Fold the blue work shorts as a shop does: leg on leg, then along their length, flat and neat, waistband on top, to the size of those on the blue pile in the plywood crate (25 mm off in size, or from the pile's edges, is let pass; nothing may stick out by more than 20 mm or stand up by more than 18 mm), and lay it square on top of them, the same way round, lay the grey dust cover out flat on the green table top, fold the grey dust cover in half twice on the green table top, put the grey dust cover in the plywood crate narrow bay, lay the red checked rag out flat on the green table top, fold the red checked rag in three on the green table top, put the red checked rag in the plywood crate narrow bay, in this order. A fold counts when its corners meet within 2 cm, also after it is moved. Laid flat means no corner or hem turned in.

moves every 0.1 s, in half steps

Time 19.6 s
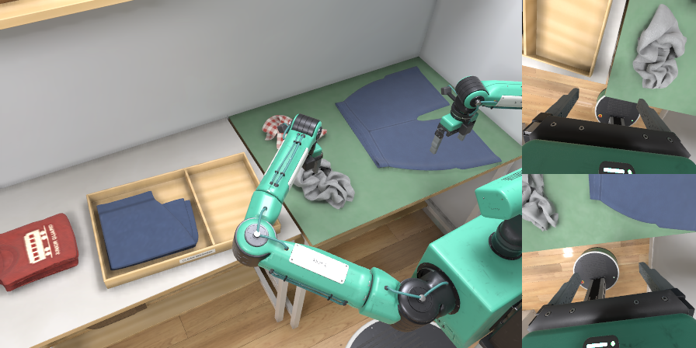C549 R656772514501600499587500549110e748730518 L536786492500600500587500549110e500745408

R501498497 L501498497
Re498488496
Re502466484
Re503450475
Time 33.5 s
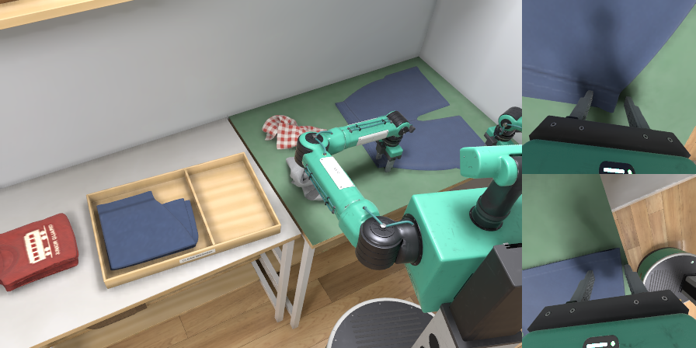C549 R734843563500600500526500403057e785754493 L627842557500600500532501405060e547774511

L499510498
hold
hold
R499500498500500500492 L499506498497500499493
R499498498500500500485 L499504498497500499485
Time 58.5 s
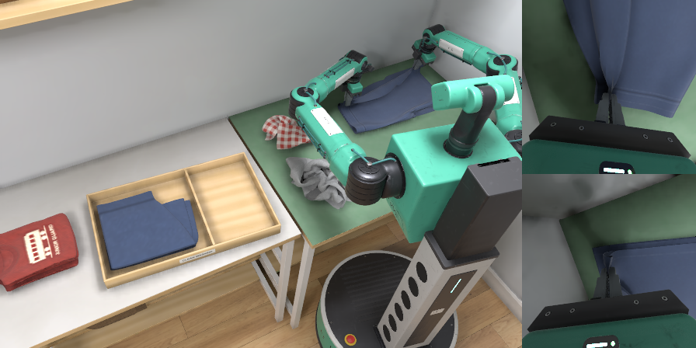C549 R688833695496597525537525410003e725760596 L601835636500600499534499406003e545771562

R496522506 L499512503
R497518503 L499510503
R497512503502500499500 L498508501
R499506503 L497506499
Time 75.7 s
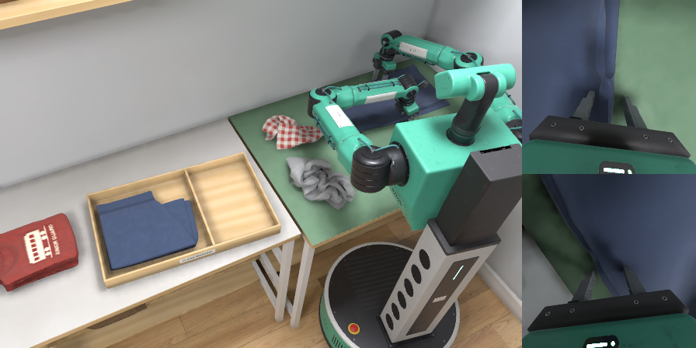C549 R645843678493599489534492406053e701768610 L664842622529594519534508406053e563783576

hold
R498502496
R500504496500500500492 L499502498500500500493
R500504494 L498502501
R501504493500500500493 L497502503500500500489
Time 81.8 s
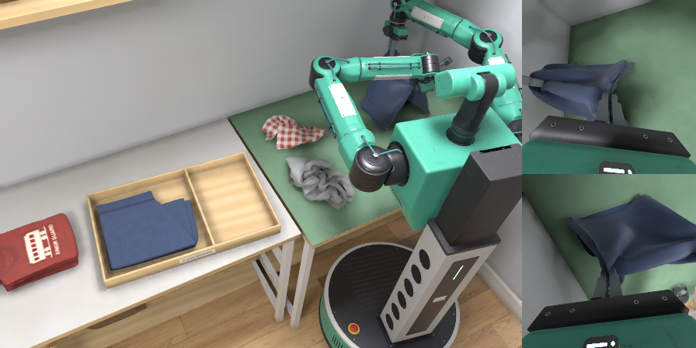C549 R646795666497597476533478408003e707742608 L662795618517583553530547417004e562750577

R491444484 L491444484504500500500
R489444483 L489444483
R490442480 L489444483503500501500
R488444481 L488444481503500501500
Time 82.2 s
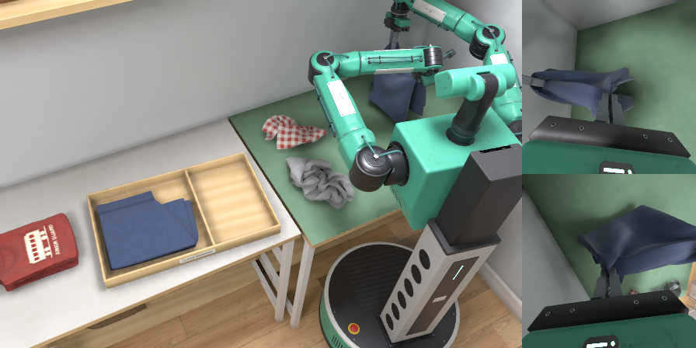C549 R644783664498597475533477408003e706737607 L661783615517582555530549418004e560744575

R488444481 L486444482503500501500
R485444480 L483444481503500501500
R483444479 L483444481504500500500e488468488
R482444477 L483446481e488466486
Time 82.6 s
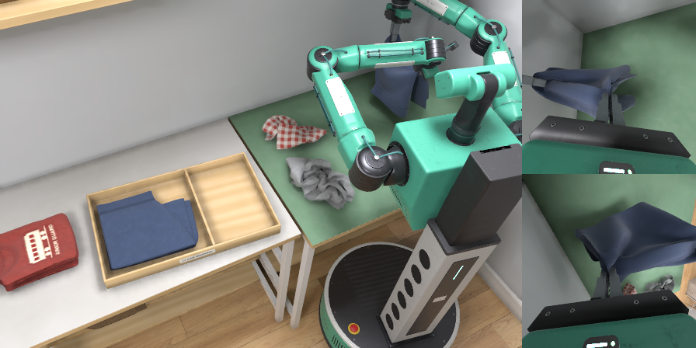C549 R641772660498597475533478408003e704731605 L658772612517581557530551419004e557737573

R484446476 L483446481503500501500
R485450480 L483450481503500503500
R486458482 L486456482
R488466486 L488468488
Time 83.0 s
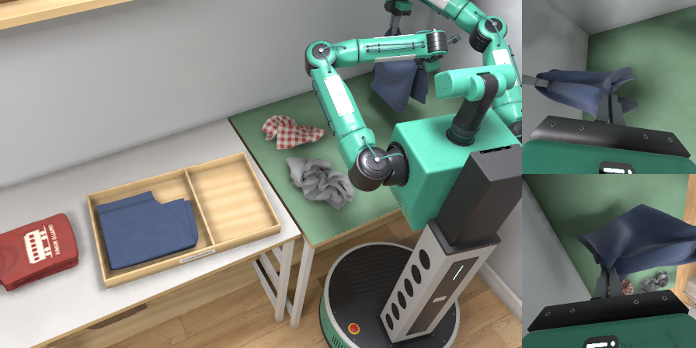C549 R638762657498597475533477408003e702727603 L655762609516580558529553420004e555731570

R493476488 L492476490
R497488493 L495486493
hold
hold
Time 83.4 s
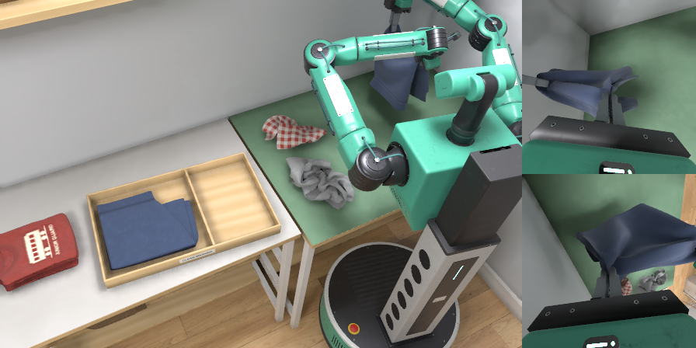C549 R637759655498597475533477408003e701725603 L653759608516580558529553420004e554730569

hold
L499498498502500499500
R500498496
hold
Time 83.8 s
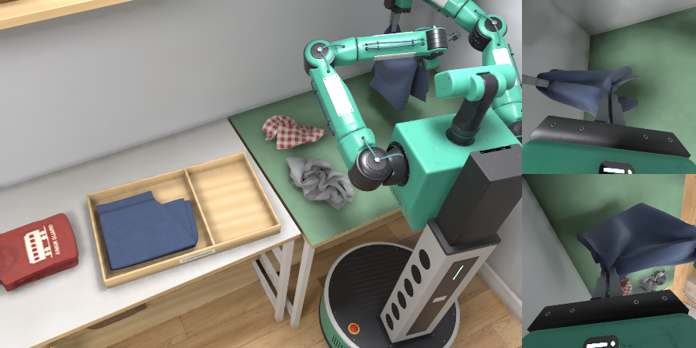C549 R637759655498597475533477408003e701725603 L653759608516579559529553420004e554730569

hold
hold
hold
hold
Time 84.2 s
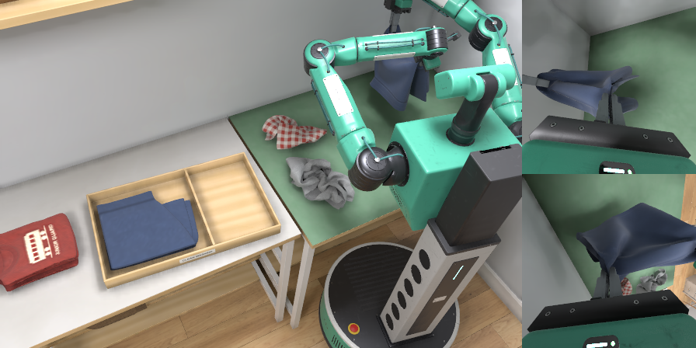C549 R637759655498597475533477408003e701725603 L653759608516579559529553420004e554730569

hold
hold
hold
hold
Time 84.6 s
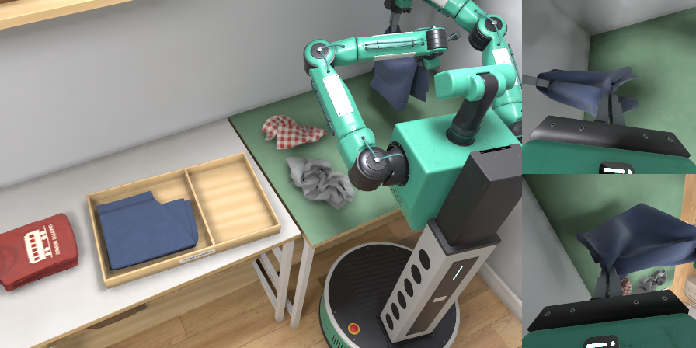C549 R637759655498597475533477408003e701725603 L653759608516579559529553420004e554730569

hold
hold
hold
hold
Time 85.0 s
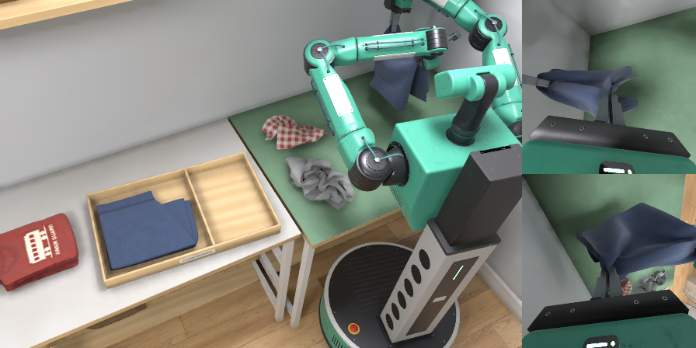C549 R637759655498597475533477408003e701725603 L653759608516579559529553420004e554730569

hold
B498501500
B490506501
B479513502
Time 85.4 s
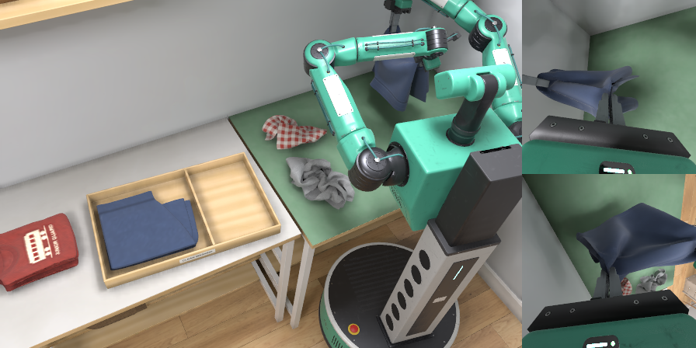C549 R637760655498597475533477409003e700725601 L653760607516580558529553420004e553730568

B468519504
R496490484 B459525505
B452529506
B447532506
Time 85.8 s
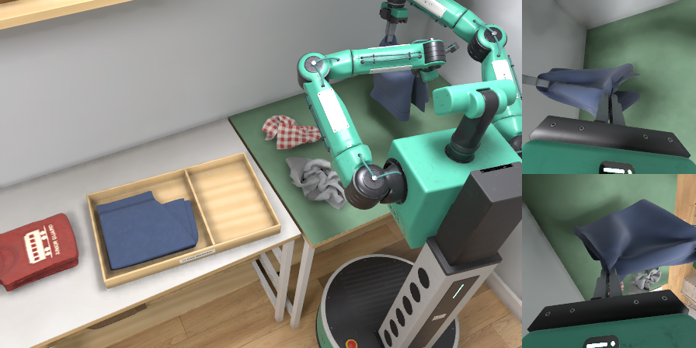C549 R628759635498597475535478409003e694725584 L645759588515579559530553421004e546729548

B444533506
B443535506
B445533506
B449531506
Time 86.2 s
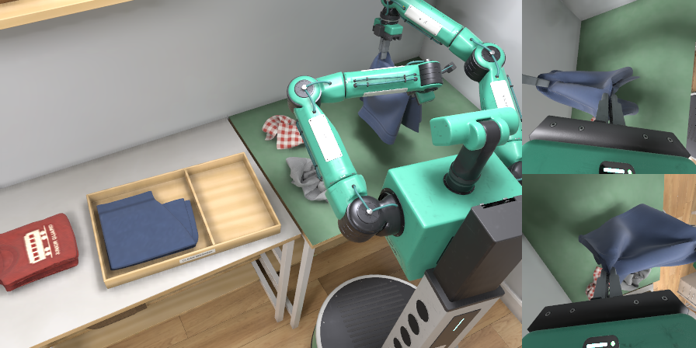C549 R617759609499597475536478410003e683725559 L635759562514579559532553421004e537730521

B454528506
B463523505
B473516503
B483510502
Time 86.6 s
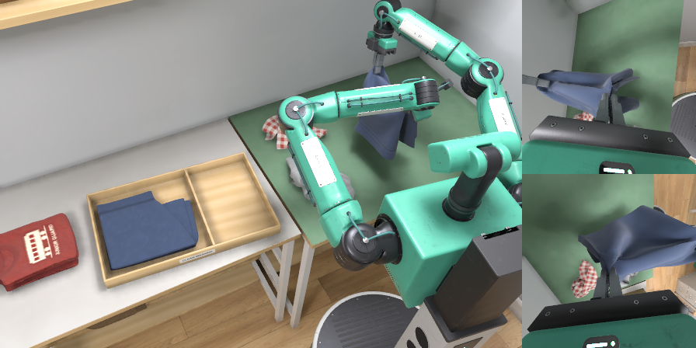C549 R609759590499597476537478410003e676726541 L628759543513579560533553422004e531730501

B493505501
B499505500
B499510500
B497518501
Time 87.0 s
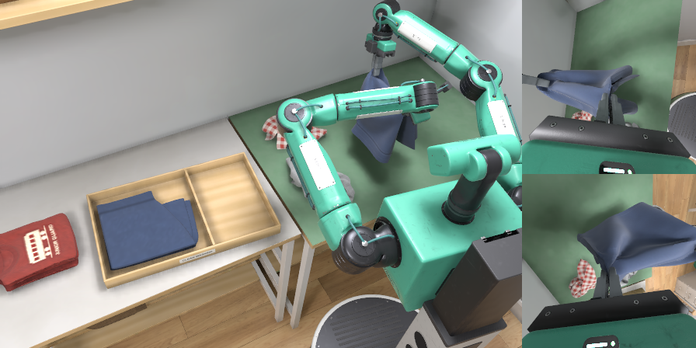C549 R608760589499597475538477410003e674726538 L627760542513580559533553422004e528730498

B495525502
B494532502
B493539502
B492545503
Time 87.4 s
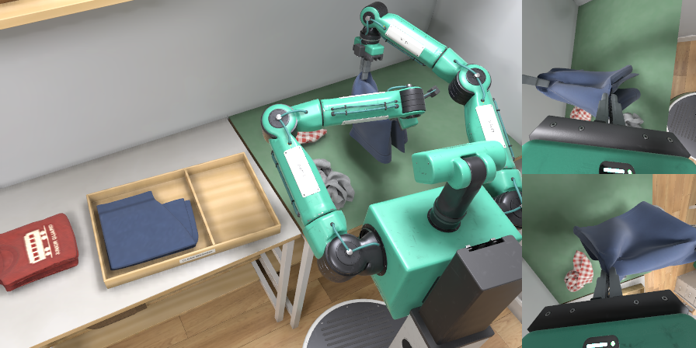C549 R595759582499597475538478410003e662725533 L614759535513579559533553422004e516730492

B491550503
B490555504
B489561504
B488563504
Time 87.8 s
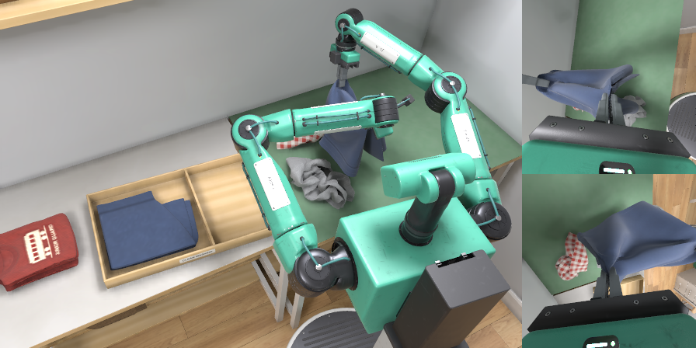C549 R573759571499597475539477411003e640725523 L592759525512579559534553422004e495730480

L498498496 B487567504
B487570505
B487573505
B486573505
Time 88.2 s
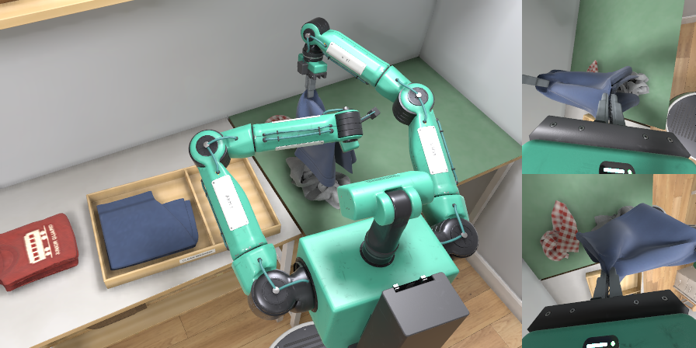C549 R544759557500597475540477411003e612725509 L564759511511579560535553423004e468730465

B486574505
B486575505
B487573505
B486572505
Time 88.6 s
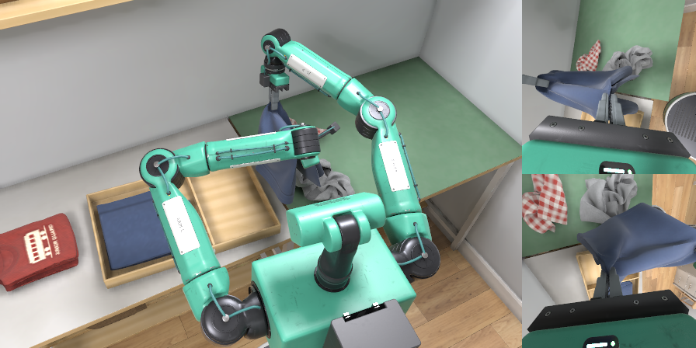C549 R514759541500597475542477412003e582725495 L534759495510579560536553423004e439730448

B487569504
B487568504
B488565504
B489560504
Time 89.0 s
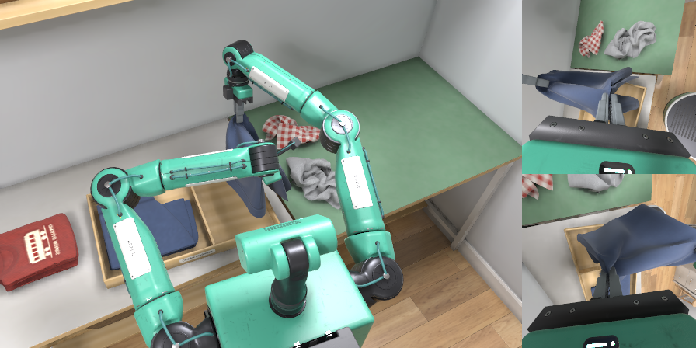C549 R490759528500597475542477412003e556725481 L511759483510579560537553424004e413730433

B490556504
B491549503
B492544503
B493538503
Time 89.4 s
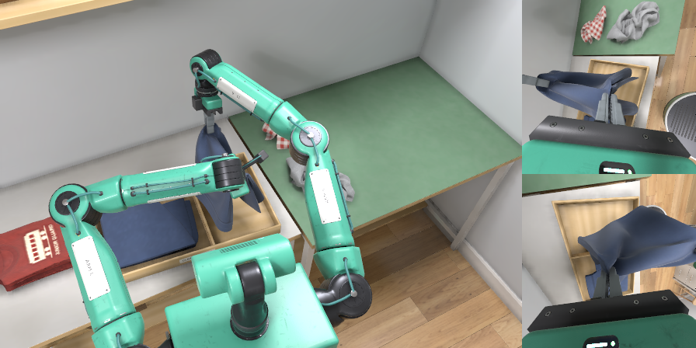C549 R467759517501597475543477413003e535725471 L489759471509579560538553424004e393730421

B494532502
B495526501
B497518501
B498511501
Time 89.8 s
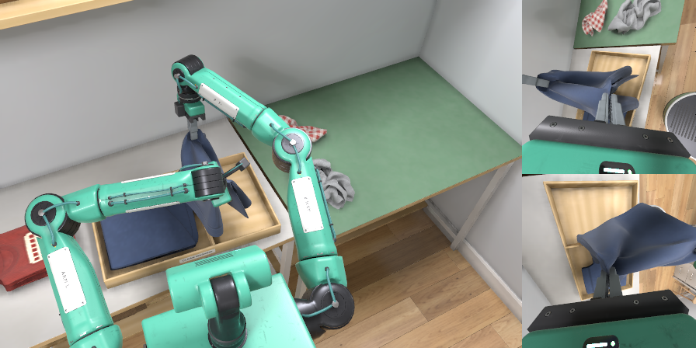C549 R455759510501597475544477413003e525725465 L477759464509579560538553424004e383730415

hold
hold
hold
hold
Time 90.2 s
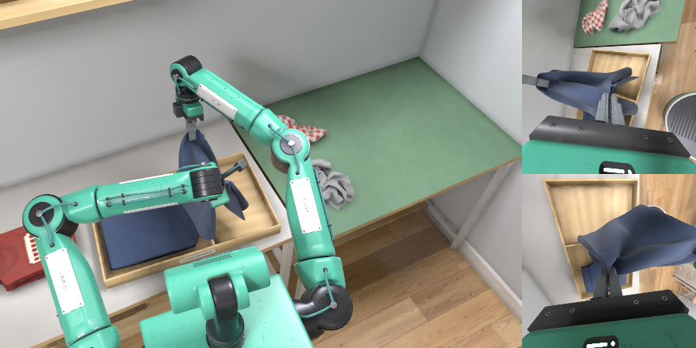C549 R454759509501597475544477413003e524725464 L476759464509579560538553424004e382730414

hold
hold
hold
hold
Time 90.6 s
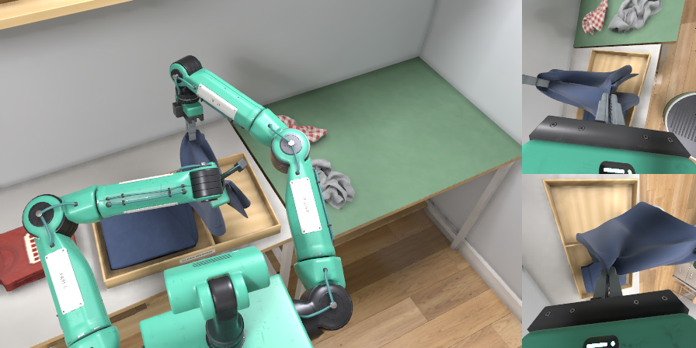C549 R454759509501597475544477413003e524725464 L476759464509579560538553424004e382730414

hold
hold
hold
hold
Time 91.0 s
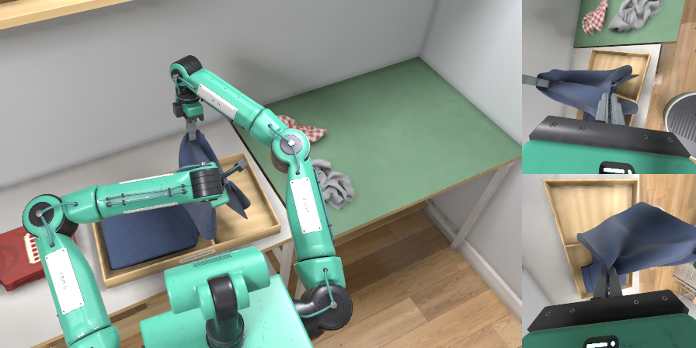C549 R454759509501597475544477413003e524725464 L476759464509579560538553424004e382730414

hold
hold
hold
hold
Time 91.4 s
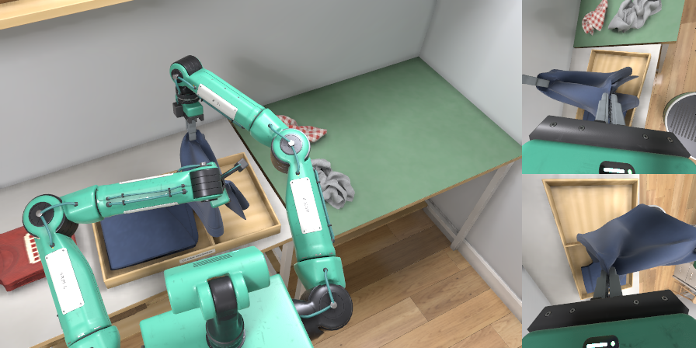C549 R454759509501597475544477413003e524725464 L476759464509579560538553424004e382730414

hold
hold
hold
hold
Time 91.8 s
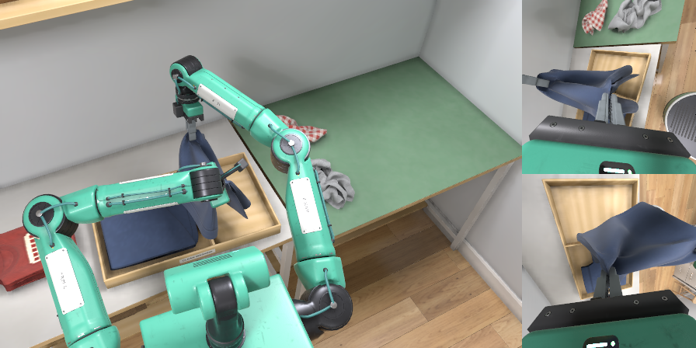C549 R454759509501597475544477413003e524725464 L476759464509579560538553424004e382730414

hold
hold
hold
hold
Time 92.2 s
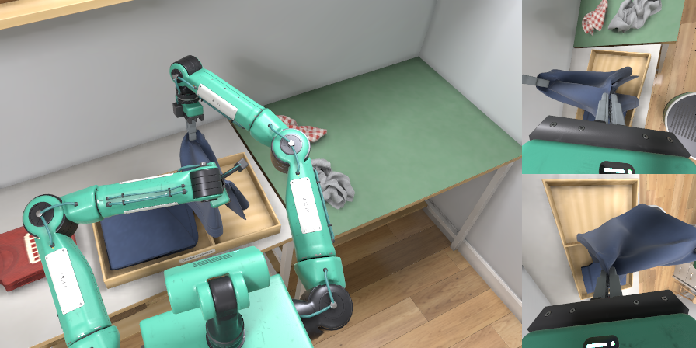C549 R454759509501597475544477413003e524725464 L476759464509579560538553424004e382730414

hold
hold
hold
hold
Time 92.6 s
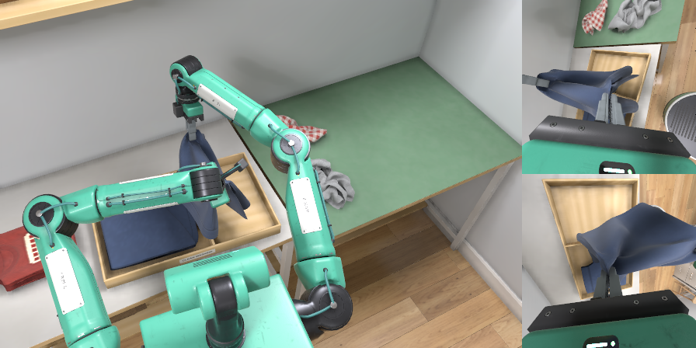C549 R454759509501597475544477413003e524725464 L476759464509579560538553424004e382730414

hold
hold
hold
hold
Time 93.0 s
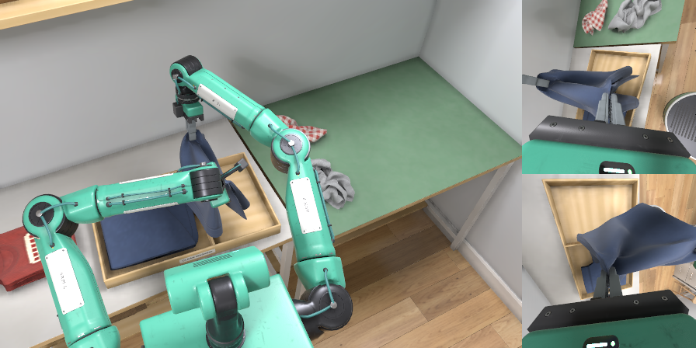C549 R454759509501597475544477413003e524725464 L476759464509579560538553424004e382730414

hold
hold
hold
hold
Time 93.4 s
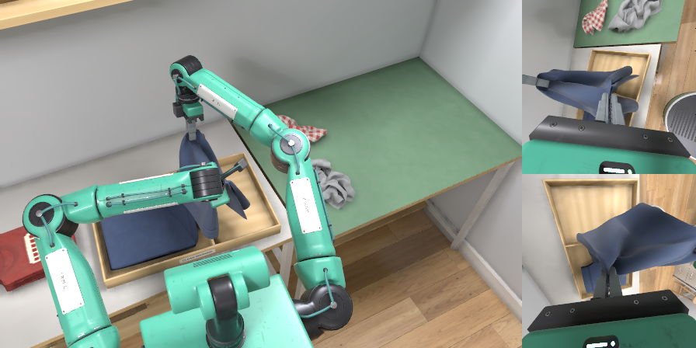C549 R454759509501597475544477413003e524725464 L476759464509579560538553424004e382730414

hold
hold
hold
hold
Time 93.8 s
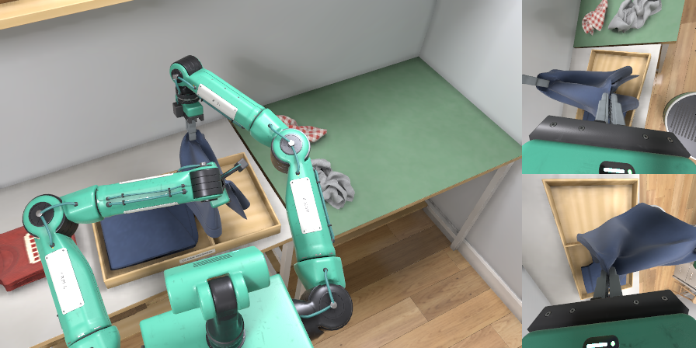C549 R454759509501597475544477413003e524725464 L476759464509579560538553424004e382730414

hold
hold
hold
hold
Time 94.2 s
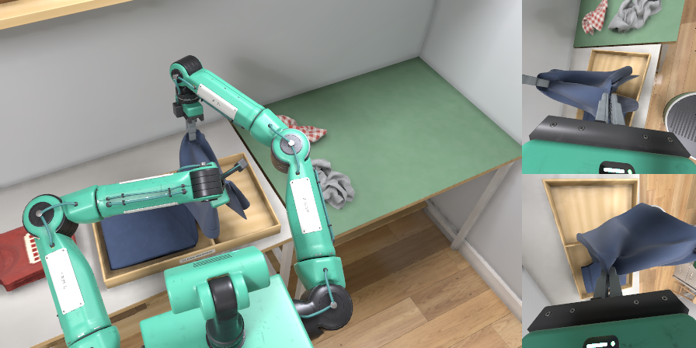C549 R454759509501597475544477413003e524725464 L476759464509579560538553424004e382730414

hold
hold
hold
hold
